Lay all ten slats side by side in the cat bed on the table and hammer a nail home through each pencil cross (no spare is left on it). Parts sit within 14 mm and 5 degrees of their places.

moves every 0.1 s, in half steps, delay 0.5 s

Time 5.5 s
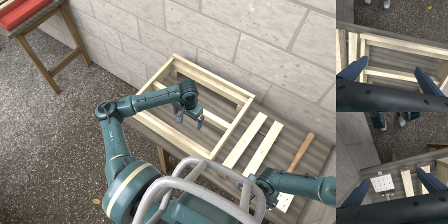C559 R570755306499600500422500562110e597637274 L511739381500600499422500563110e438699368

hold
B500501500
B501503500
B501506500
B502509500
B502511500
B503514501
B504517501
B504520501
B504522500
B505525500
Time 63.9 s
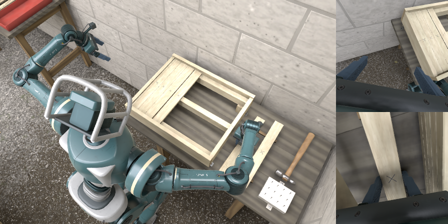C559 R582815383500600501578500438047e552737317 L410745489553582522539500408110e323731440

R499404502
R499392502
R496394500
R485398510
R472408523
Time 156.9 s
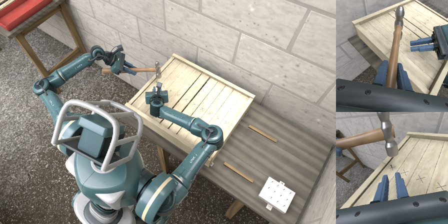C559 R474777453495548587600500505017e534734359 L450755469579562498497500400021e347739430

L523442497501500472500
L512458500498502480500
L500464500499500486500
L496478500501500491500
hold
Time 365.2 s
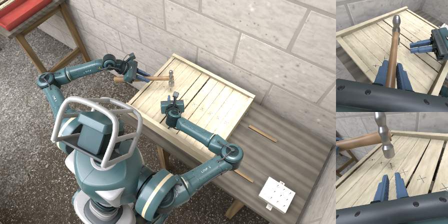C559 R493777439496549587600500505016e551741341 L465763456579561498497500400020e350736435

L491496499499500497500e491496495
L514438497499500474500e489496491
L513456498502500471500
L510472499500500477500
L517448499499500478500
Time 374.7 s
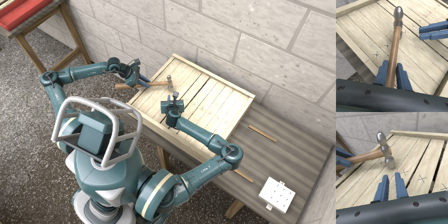C559 R493777439496549587600500505016e551741341 L464773456571570498497500400020e352736436

L555364498501500472500
L496524500501500522500
L422704502501498571500e500506500
L431666502499498551500e490506494
L488508500500502496500e491502492
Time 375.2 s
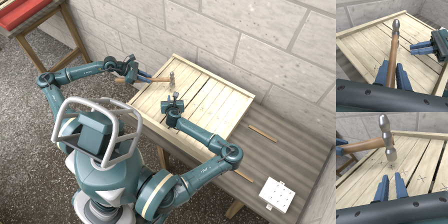C559 R493777439496549587600500505016e551741341 L469758456585553497497500400019e351735435

L514450497499502474500
L513464498499500471500
L510470499498500476500
L517446499500500477500
L543386498500500469500
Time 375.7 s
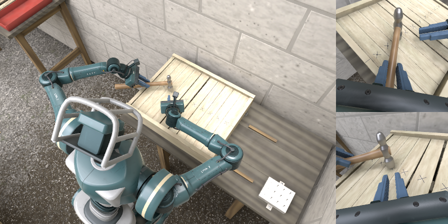C559 R493777439496549587600500505016e551741341 L464772456572570498497500400020e352735436

L555362498501500472500
L496524500501500522500
L423706503501500571500e500508500
L426674502499500548500
L482518499499500490500
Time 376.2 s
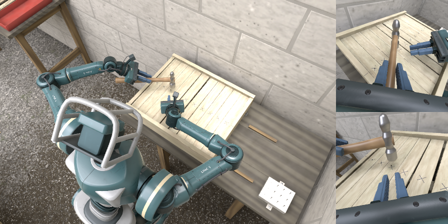C559 R493777439496549587600500505016e551741341 L469757456585552497497500400019e351735435

L516448496500500469500
L522448499501500472500
L510460499501500479500
L498466499500500484500
L493478500
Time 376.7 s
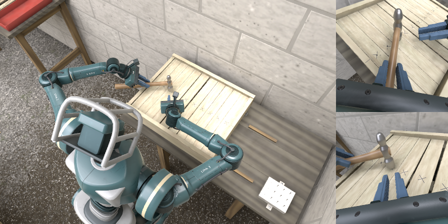C559 R493777439496549587600500505016e551741341 L463773456574567497497500400020e351736435

hold
hold
hold
L543414498500500481500
L568366497499500474500
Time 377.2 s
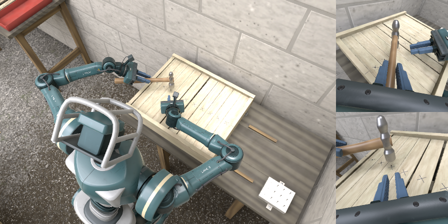C559 R493777438496549587600500505016e551741341 L465764456583555497497500400019e348736433

L508516498501500522500
L426706502500500573500e505508503
L430668504499500551500
L487510499500502496500
L513452494499500474500
L513466498499500471500
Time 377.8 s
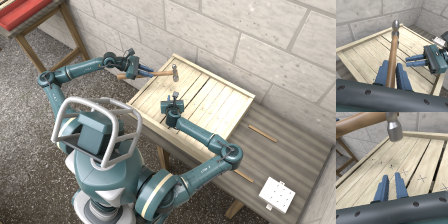C559 R493777438496549587600500505016e551741341 L474748456587548498497501400019e354734437

L510470499498500476500
L519446500500500477500
L545384499502500471500
L557360499501500472500
L497520498501500522500e518488513
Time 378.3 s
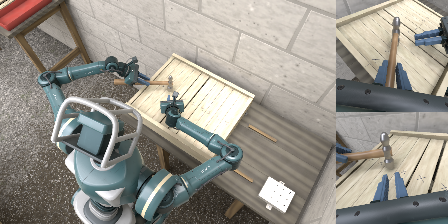C559 R493777438496549587600500505016e551741341 L465769456577564498497500400020e350736435

L422704502501500571500e498504499
L425670504498500546500
L482522499499500490500
L516450496500500469500
L523448497501500472500
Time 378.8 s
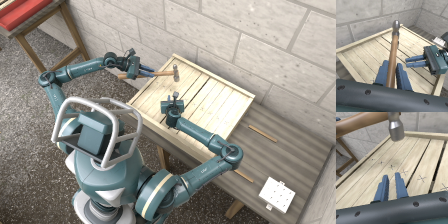C559 R493777438496549587600500505016e551741341 L474748456588548498497501400019e354734437

L510460499498502480500
L497464501500500484500
L493478500
hold
hold
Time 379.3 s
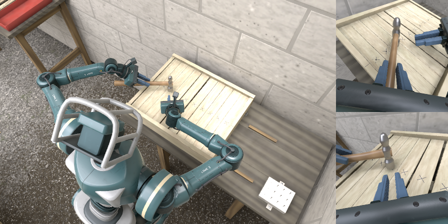C559 R493777438496549587600500505016e551741341 L465769456579561498497500400020e350736434

hold
R501482475
R508464449e522476464
R530462432e538470434
R554474427e543474409 L504498498
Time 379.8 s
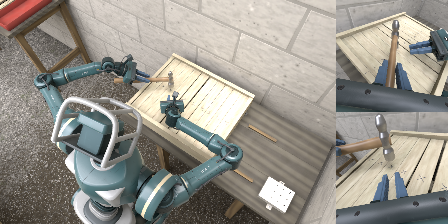C559 R493777439496549587600500505016e551741341 L465764456584555498497500400019e348735433

R574490428e541484389 L531500488499498497500
R584496434 L561496476500494496500
R591504436 L585502465499492497500
R590506437e515488376 L594504461499492497500
R590502437e503484376 L599502457500492496500
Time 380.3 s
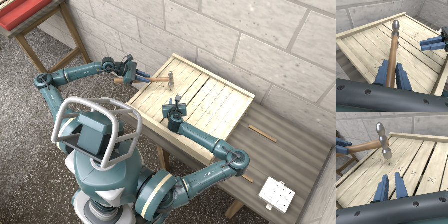C559 R499771426496549587600500505016e558736329 L465764456583555498497500400019e348736433

R587502438e491484387 L594506457499492497500
R587504438e484488392 L574518463505492503500
R589502439e475488398 L550530472513492510500
R590504437 L521540480515494514500
R590504437 L504542486514498516500
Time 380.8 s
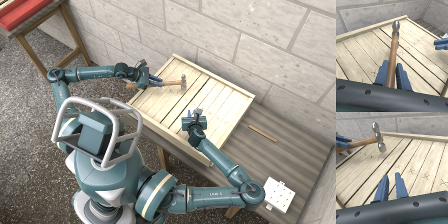C559 R522771408496549587600500505016e563733296 L486765448583555505505500400019e365735442

R585502441 L497532493510500511500
R584504443 L498530496505500508500
R580504446
R572504448 L501510498499500506510
R547502465
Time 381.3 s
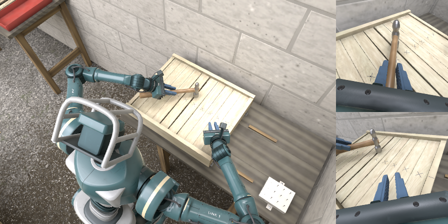C559 R545772391496549587600500505016e556731270 L498773441577561516511511401019e381737447

hold
R503500499
hold
hold
hold
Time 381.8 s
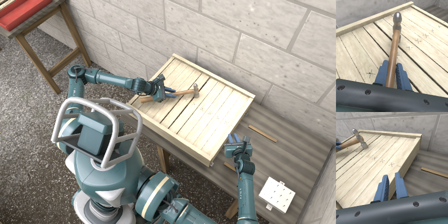C559 R564773378496549587600500505016e549735258 L497777440575564517511514402019e383738447

hold
L499500502
L499506502
L498512503
L496516502
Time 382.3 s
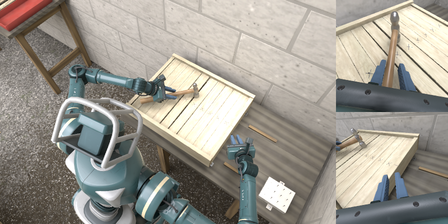C559 R565773378496549587600500505016e549735258 L497777440574565517510514401030e383738447

L496518502
L497518501
L498516503
L499512502
hold
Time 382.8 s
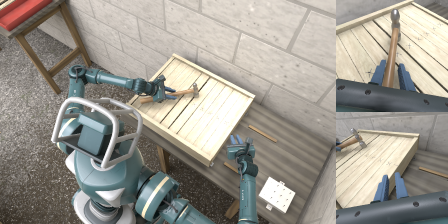C559 R565773378496549587600500505016e549735258 L497779441574565517510514401030e383739447

L500500500
L500498500501500498470
hold
L500500500500500500500
hold
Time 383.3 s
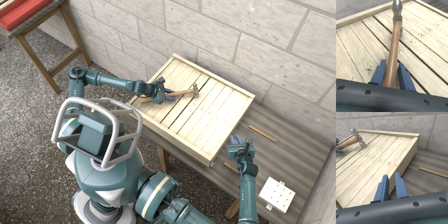C559 R565773378496549587600500505016e549735258 L496783441574565517510514401030e382741447

hold
hold
hold
hold
hold
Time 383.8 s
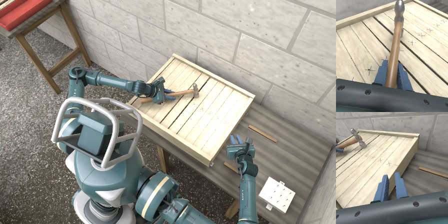C559 R565773378496549587600500505016e549735258 L496782441574564517511514402021e382741447

hold
L499482497e502484501
L499462497e499474502
L500444500e499466502
R493500503 L498442503e493472500
R469498521 L479450511498502499500e473478498
R439496543e509490512 L460460520496504500500e454482491
R420496554e525484543 L439476531493506500500
R418498558e530480555 L424494536491508504500
R417496560e534484567 L414498541490510505500
